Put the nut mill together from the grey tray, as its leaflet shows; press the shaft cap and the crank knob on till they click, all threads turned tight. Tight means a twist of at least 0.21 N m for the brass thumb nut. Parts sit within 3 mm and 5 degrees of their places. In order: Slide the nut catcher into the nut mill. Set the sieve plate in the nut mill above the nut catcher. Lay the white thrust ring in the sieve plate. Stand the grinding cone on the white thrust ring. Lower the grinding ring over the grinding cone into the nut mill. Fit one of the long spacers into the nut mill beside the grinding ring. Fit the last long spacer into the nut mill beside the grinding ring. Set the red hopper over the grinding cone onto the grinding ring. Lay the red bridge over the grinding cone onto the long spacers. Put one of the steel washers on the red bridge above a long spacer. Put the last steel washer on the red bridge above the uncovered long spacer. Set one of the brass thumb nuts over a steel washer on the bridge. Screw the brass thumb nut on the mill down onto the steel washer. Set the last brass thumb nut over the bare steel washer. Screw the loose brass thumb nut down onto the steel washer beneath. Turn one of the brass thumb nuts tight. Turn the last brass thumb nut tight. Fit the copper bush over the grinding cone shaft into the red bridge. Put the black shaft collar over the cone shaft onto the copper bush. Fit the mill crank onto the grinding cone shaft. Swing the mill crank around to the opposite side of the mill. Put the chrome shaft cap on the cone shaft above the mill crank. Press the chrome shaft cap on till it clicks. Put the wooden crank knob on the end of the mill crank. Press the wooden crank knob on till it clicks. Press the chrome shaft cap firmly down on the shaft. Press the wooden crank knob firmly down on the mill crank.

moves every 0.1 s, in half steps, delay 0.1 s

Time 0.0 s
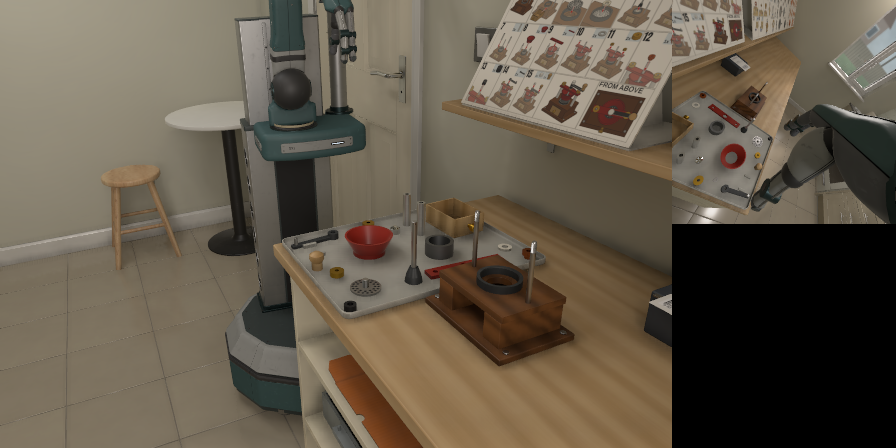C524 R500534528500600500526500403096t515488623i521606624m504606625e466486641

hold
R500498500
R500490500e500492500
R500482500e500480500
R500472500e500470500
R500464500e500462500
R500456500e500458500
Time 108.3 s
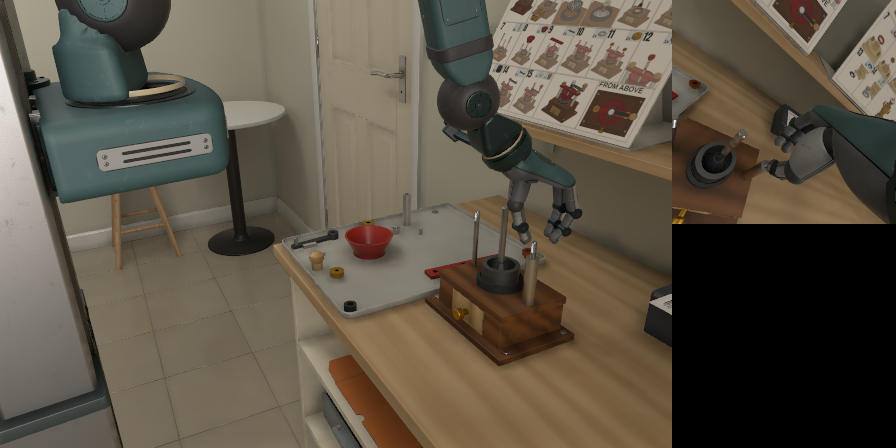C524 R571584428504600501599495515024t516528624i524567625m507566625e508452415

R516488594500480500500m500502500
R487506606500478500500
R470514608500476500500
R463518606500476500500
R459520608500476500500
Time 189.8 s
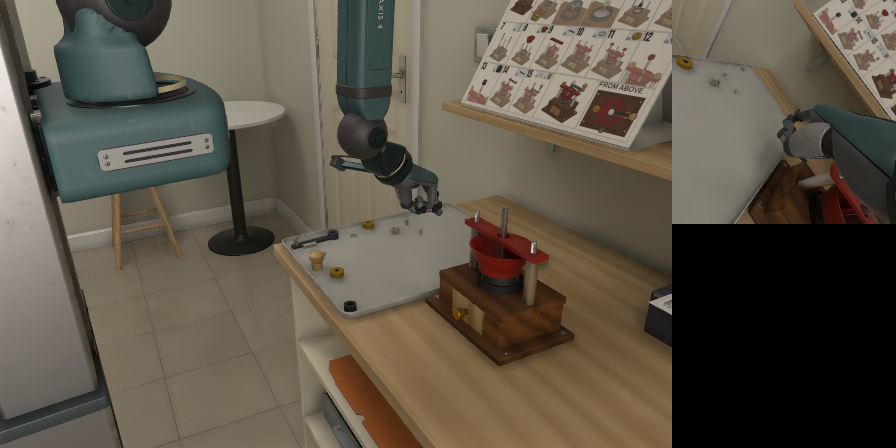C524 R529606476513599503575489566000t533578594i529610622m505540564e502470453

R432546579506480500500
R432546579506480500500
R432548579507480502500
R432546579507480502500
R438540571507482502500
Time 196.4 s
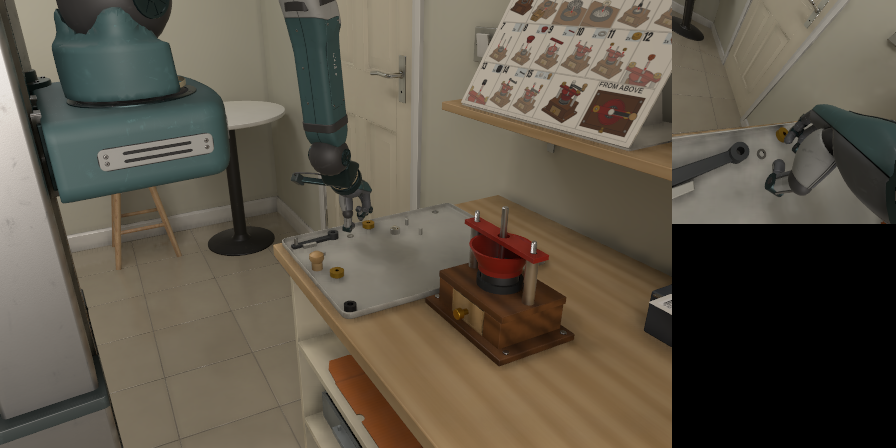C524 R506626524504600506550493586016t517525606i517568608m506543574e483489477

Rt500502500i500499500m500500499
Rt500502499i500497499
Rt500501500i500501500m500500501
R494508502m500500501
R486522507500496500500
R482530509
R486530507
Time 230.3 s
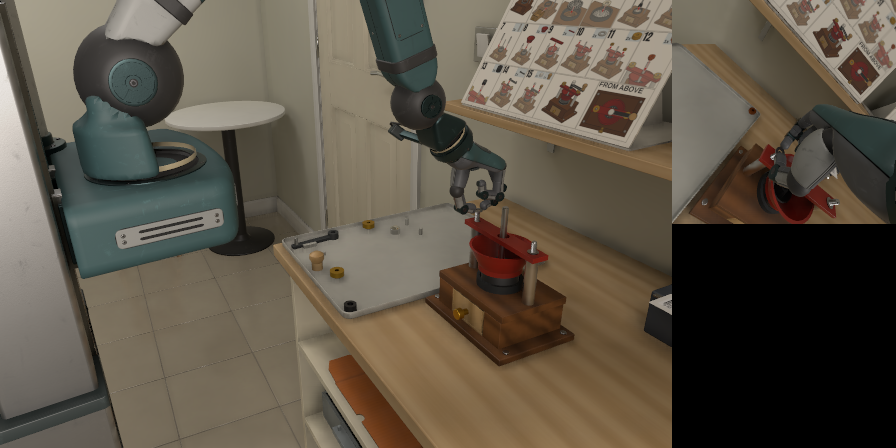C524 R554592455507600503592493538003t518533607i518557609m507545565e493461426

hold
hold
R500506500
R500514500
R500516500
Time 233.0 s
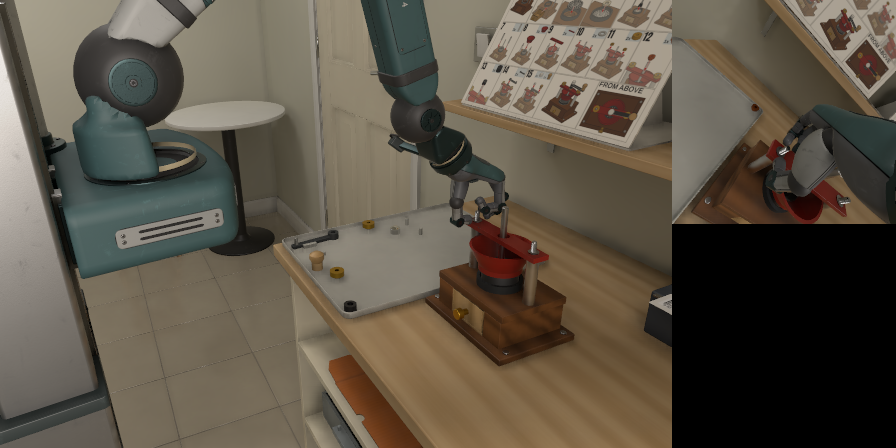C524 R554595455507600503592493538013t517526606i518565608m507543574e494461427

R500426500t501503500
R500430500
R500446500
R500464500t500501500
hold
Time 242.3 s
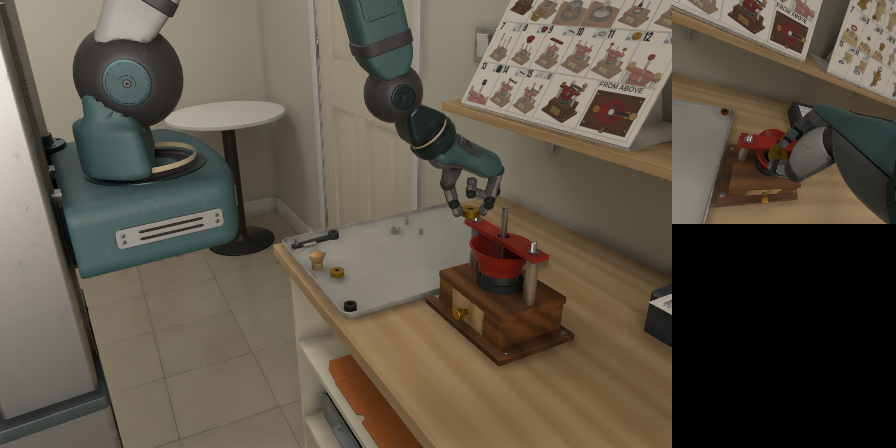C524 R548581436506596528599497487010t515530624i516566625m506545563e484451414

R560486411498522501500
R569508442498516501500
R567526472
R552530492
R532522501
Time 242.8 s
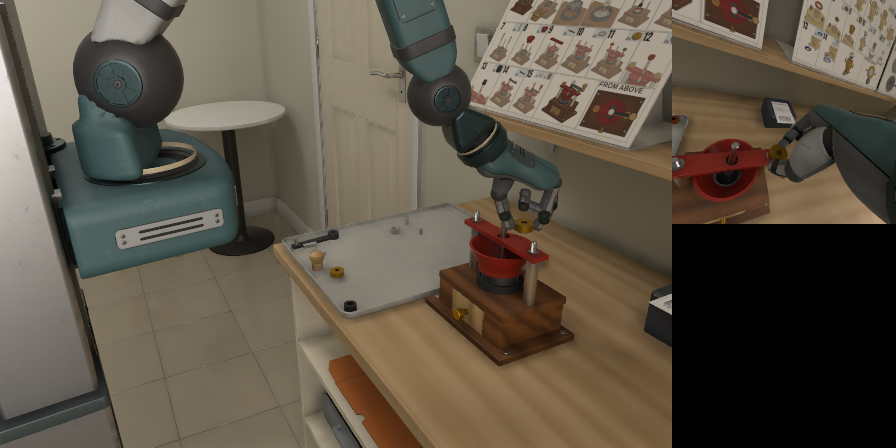C524 R564584424509596527597498476010t515530624i516566625m506545563e492456410

R516510503
R504504501t501507498i501492498
Rt501504499i500496499
Rm500499501
Rm500499502
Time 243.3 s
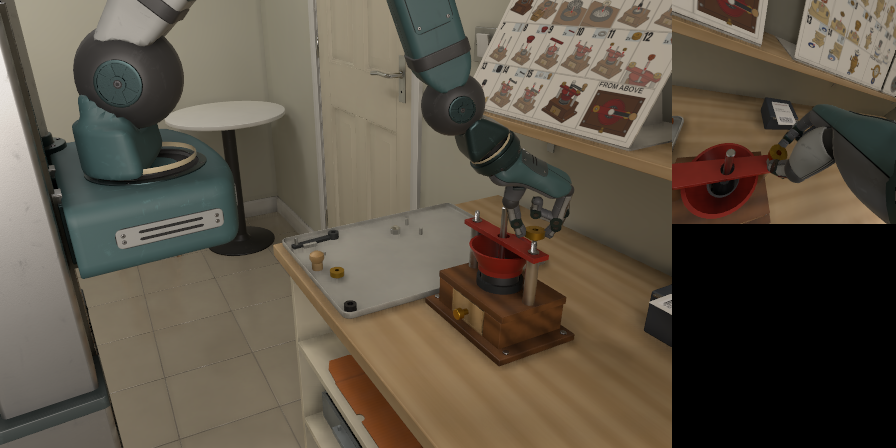C524 R566585424509596527597498476011t515529624i515566625m506545563e494457410

hold
hold
R503504501
R503508501
R503512501
R500512500
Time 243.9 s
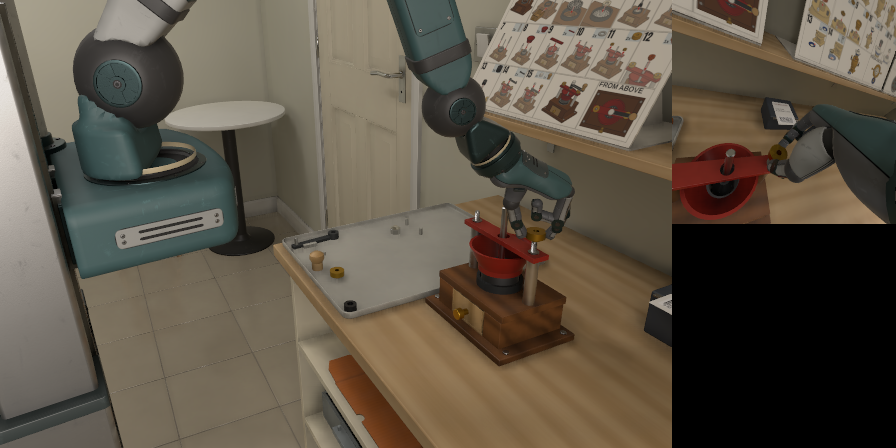C524 R566587425509596527597497476011t515529624i515566625m506544564e495458410

hold
R500502500
hold
hold
R500504500
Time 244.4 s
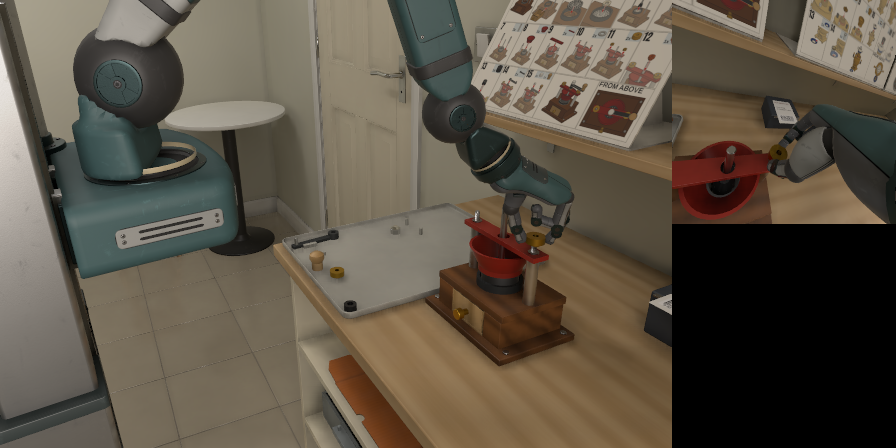C524 R566588425509596527597497476011t515529624i515566625m506544564e496459410

R500508500
R500510500
R500508500
hold
Rt500506499i501495499
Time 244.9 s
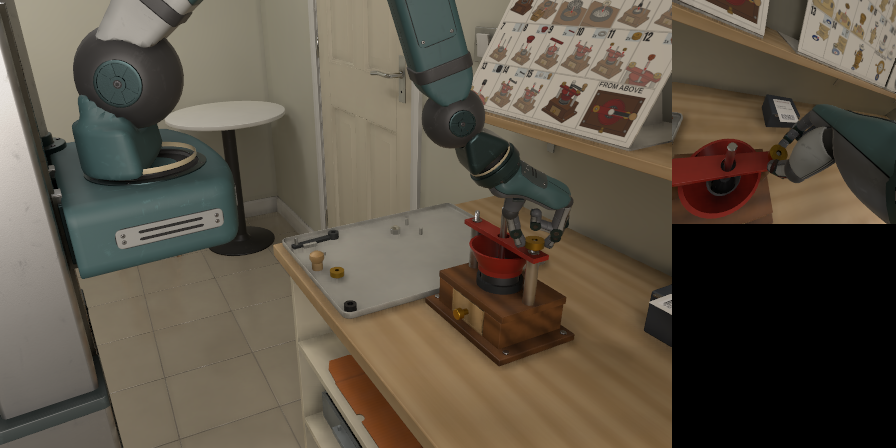C524 R566589425509596527597497476011t515529624i515566625m506544564e497460410

Rt500507498i501493498
Rt500505499i501495499
R500502500t500504499i500497499
Rt500501500i500499500
Rt500499500i500501500
Rt500497500i500503500
Rt500495500i500505500
Rt500493500i500506500m500499504
Rt500495500i500503500m500500506
Rt500498500m500500506
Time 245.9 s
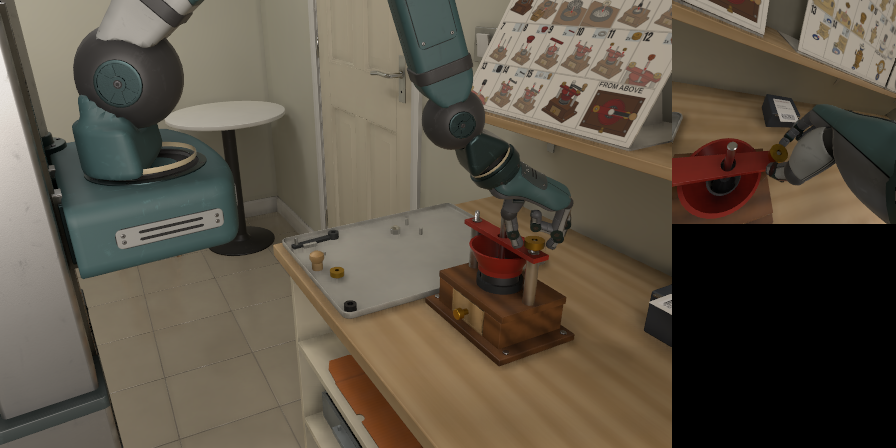C524 R566590425509596527597497476021t515522624i515572625m506544568e497460410

Rm500500506
hold
Rm500500502
Rm500500501
hold
R500496500
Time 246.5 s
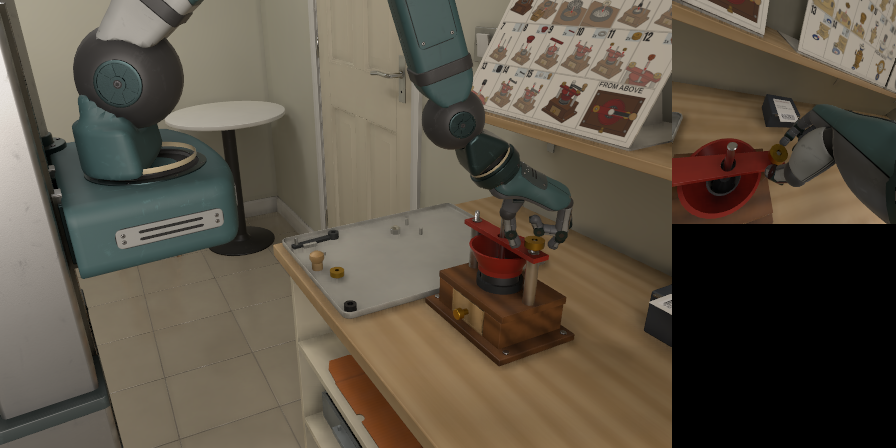C524 R566590425509596527597497476021t515521624i515572625m506543574e497460410

R495478498
R487458494
R475450490500502500500
R468456488
R474468488500502500500
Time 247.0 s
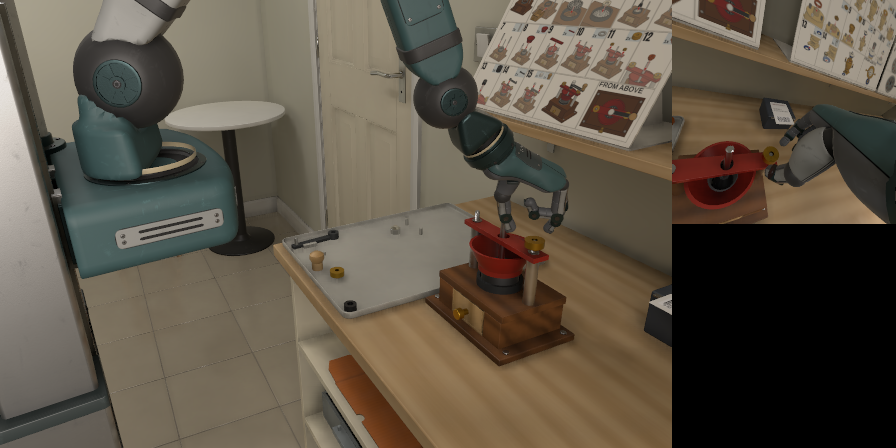C524 R562581423510596526597497475021t515521624i515572625m506543574e488453409

R482480491500502500500
R490490497
R497496499
hold
hold
hold
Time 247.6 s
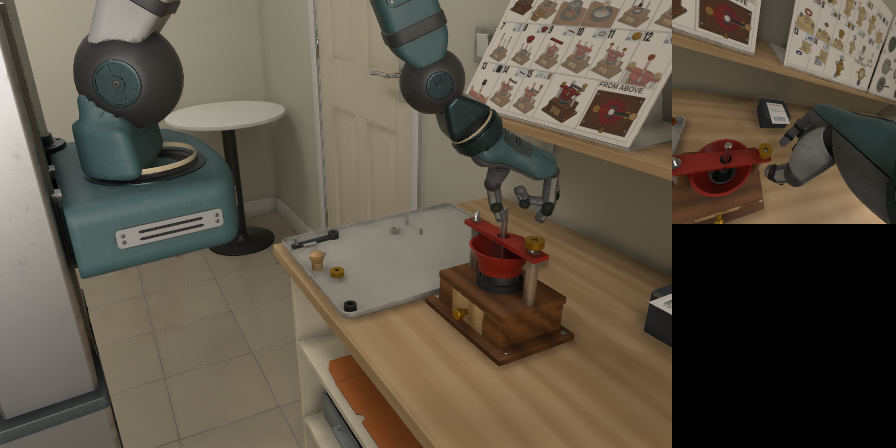C524 R559578422510596526597497474021t515521624i515572625m506543574e485451408

Rt500496501i500505502m500500505
Rt500486502i501512502m499505523
Rt500475501i503524501m497528544
Rt500473498i506524498m498549543
Rt500480496i506518497m498555526
Ri506510497m503534507
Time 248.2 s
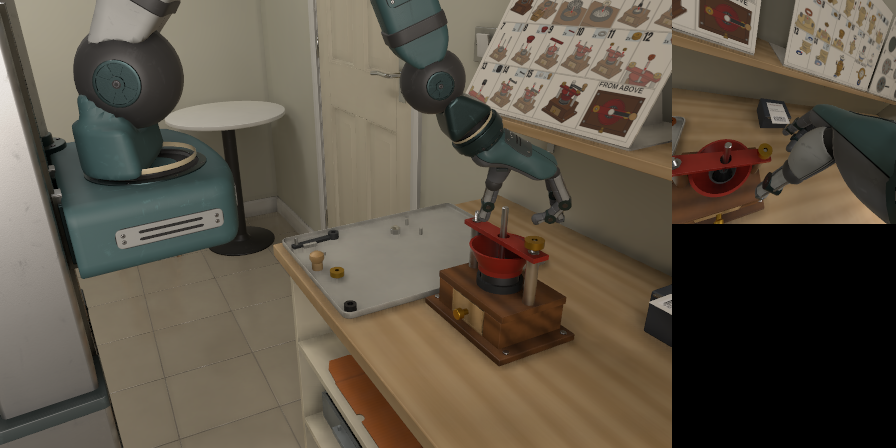C524 R559578422510596526597497474085t515492624i520599626m504587625e485451408

Rm503519501
hold
hold
R508506504494492500500t500517502i500490500m500489500
R515512507486482503500t500518502
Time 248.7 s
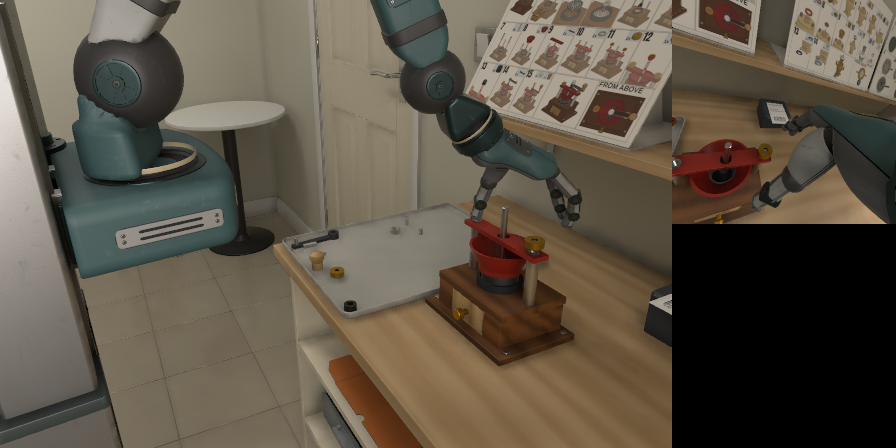C524 R560578422509596525597497476096t515491623i524601626m506603626e485451408

R521516512482476504500t500516501m500489500
R523518511480472503500t500511500i500492499m500489500
R524518513477470502500t500510500i500490500m500488500
R524518513478470504500t500506500i500489500m500488500
R521522512480472503500t500504500i500495500m500495500
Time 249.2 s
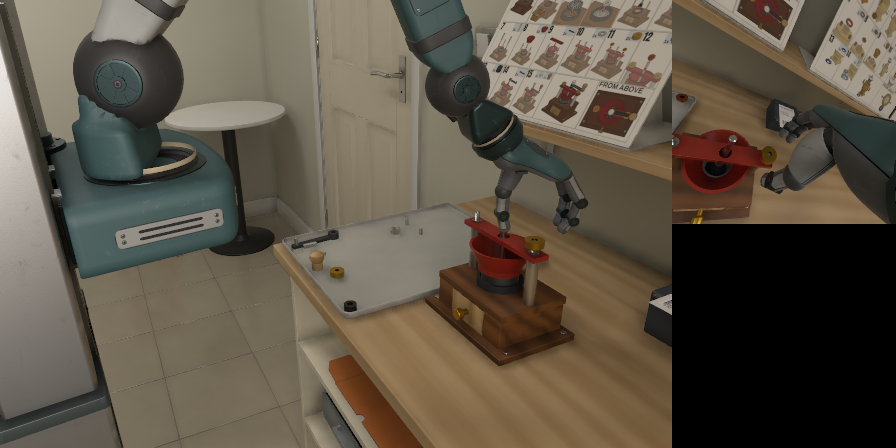C524 R565583424502600508600498501055t515512625i523583626m506583626e491455410

R517528511484478502500t500498500i500501500m500499500
R511532507490486501500t500503500i500499500m500498500
R505530502t500501500i500498500
R503518501498498501500t500504499m500497499
R500508500t500499500i501500500m500499500
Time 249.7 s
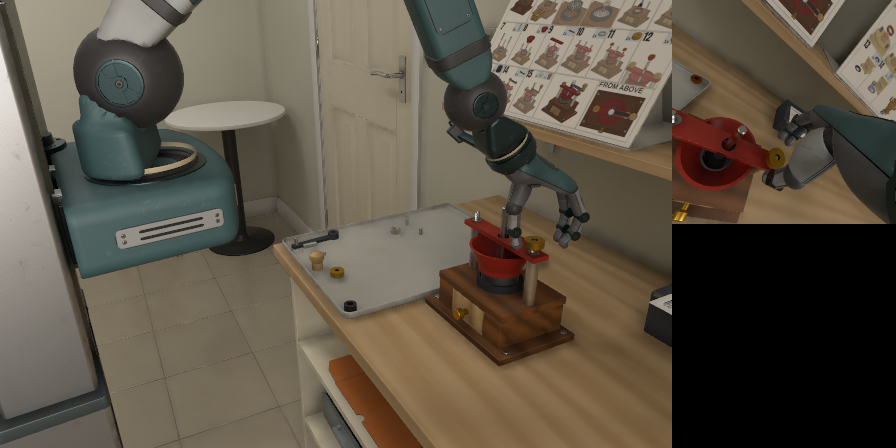C524 R568590425500600500599500513049t515515624i523580626m506579625e497460412

Rt500499500i500499500
Rt500499500
Ri500499500
hold
R501498502
R511500513500498500500
R523500524500496500500
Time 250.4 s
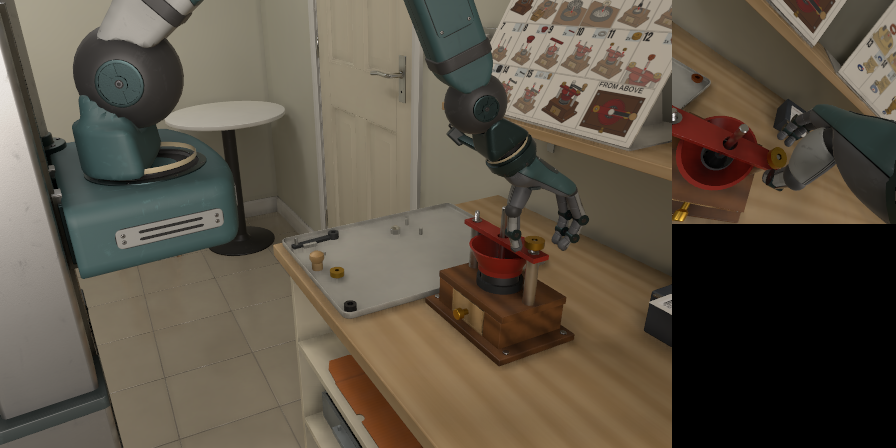C524 R569590426500600500599500514050t515514624i524579626m506579626e497461412

R531500529500494500500
R535500528
R540500511t500505500
R543500489499502498500t499507500
R531500468499506498500t497508500
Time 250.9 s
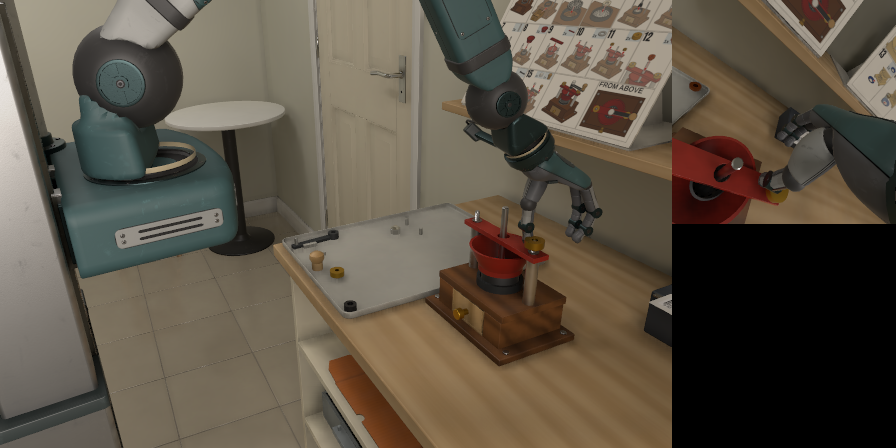C524 R577590430500600500599500516052t520512624i524579626m506579626e501464414

R514500455500510500500
R489502457500508500500t493502500
R472502468500506500500t494498500
R461500491499502498500t497497500
R459500510500496500500t499495500
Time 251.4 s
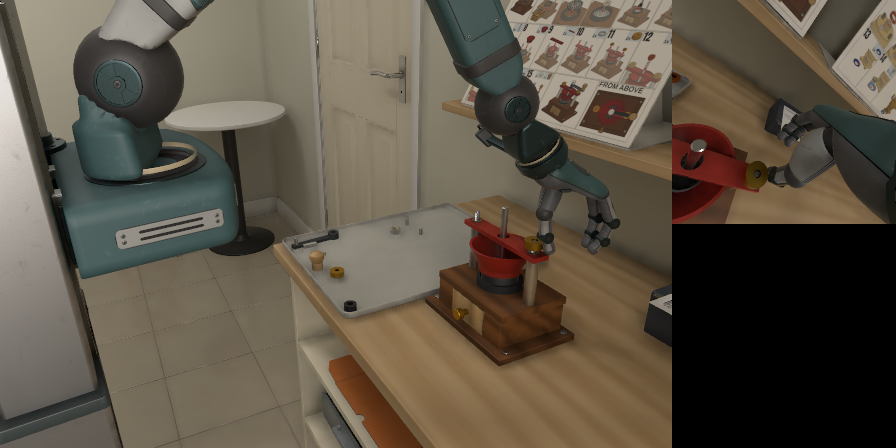C524 R575590422500600500600500510046t512518624i524579626m506579626e500463410

R472500529500492500500t502496500
R487500543500490500500t505495501
R510500545500492500500
R530500536500494500500t509503501
R543500513500500500500t507506500
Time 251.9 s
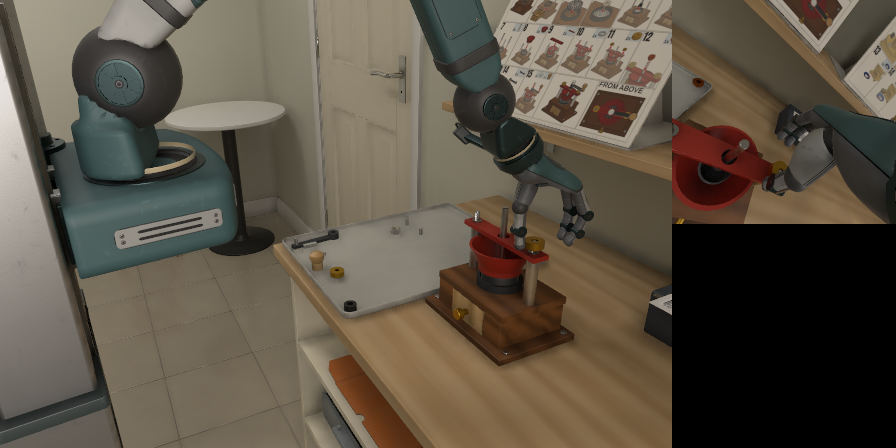C524 R573590430500600500599500517057t515507625i524579626m506579626e499463414

R543500489500504500500t503509499
R532500470500508500500t500509499
R514498457500510500500t497507499
R491500457500508500500t495502500
R473502465499506498500t493498500
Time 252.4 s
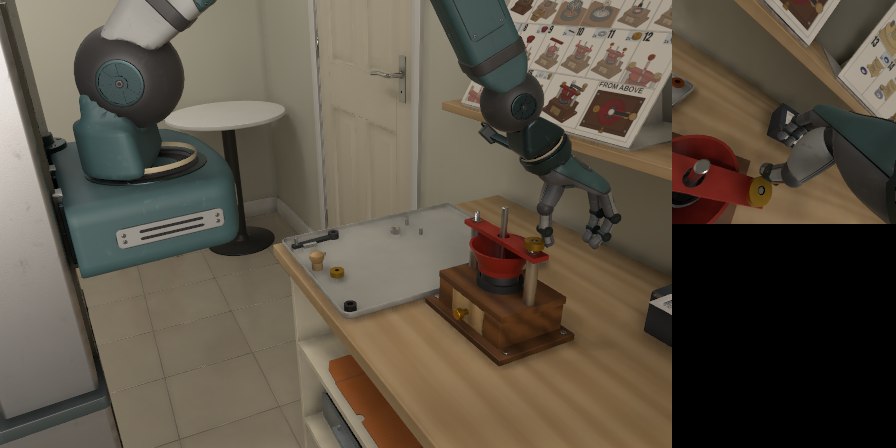C524 R579590423500600500599500511043t521521623i524579626m506579626e501464411

R460502489500500500500t492495501
R457502511500496500500t494492501
R469502532500492500500t498490501
R486502543500490500500t503491501
R509500543500492500500t505495501
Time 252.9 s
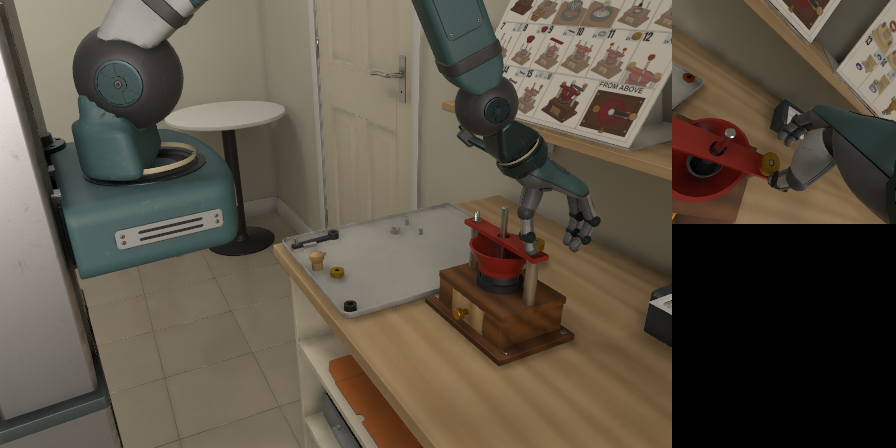C524 R571590428500600500599500515055t508509624i524579626m506579626e499462413

R529500534500494500500t508500501
R543500513500500500500t507505500
R545500490500504500500t505509500
R534500471500508500500t500511500
R516498456500508500500t496510500
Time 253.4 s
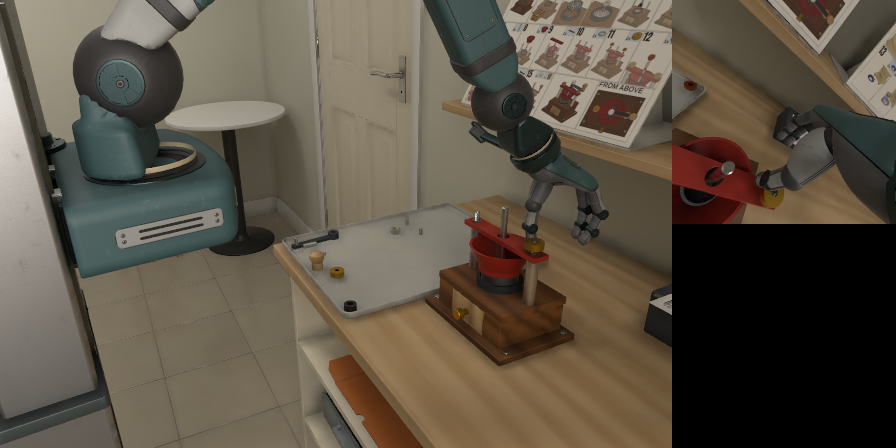C524 R579590428500600500599500514051t524513624i524579626m506579626e502465413

R491500457500508500500t492505500
R472502468
R461502491t493497500
R459502510500496500500t495493500
R468502530500492500500t498491500
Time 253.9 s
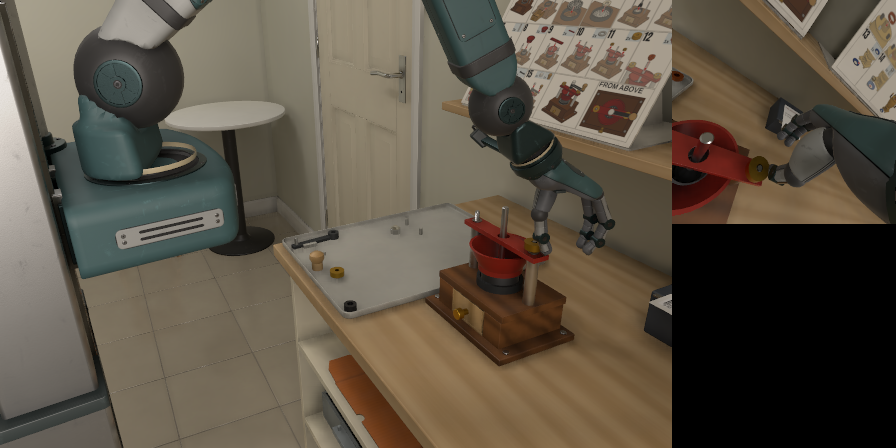C524 R573590422500600500599500511043t510522624i524579626m506579626e499462411

R484500544500490500500t502491500
R510500545500492500500t505495501
R530500536t507500501
R543500513t508505501
R545500490500504500500t506510500
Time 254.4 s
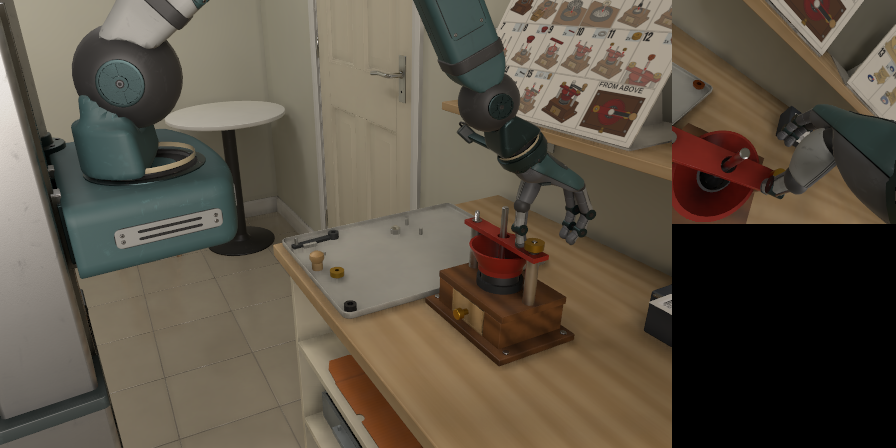C524 R576591430500600500599500516059t519505624i524579626m506579626e500464414

R534500469499506498500t502512500
R516500456499508498500t497511500
R491502457500508500500t495505500
R472502468500506500500t493500500
R460502489t492497500
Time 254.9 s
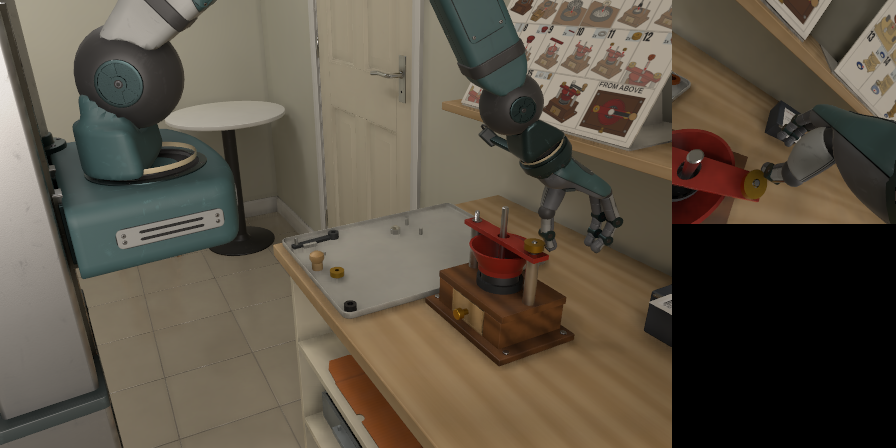C524 R577590422500600500599500510041t519523624i524579626m506579626e501464411

R458502506500498500500t494493501
R472502510t498490501
R487500507500498500500t502489501
R499500503t504492501
Rt505495500
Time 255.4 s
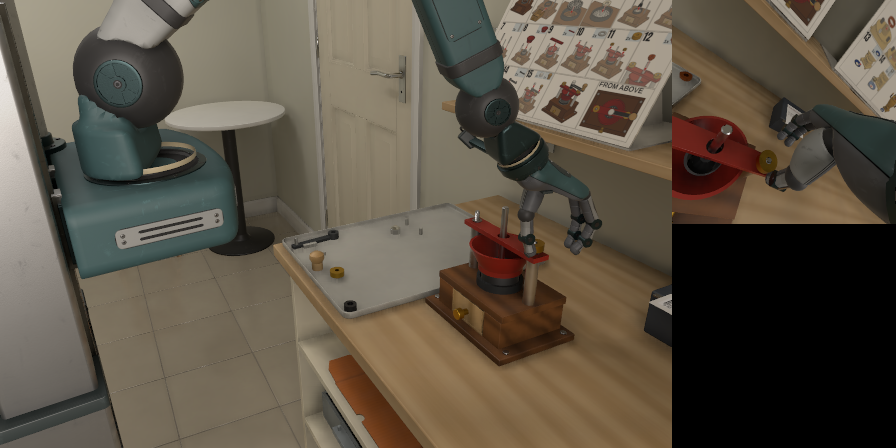C524 R571591423500600500599500511052t512513624i524579626m506579626e499462411

hold
Rt502502500
R500500511500498500500t501503500
R496500531500492500500t500504500
R504500541500490500500t501504500
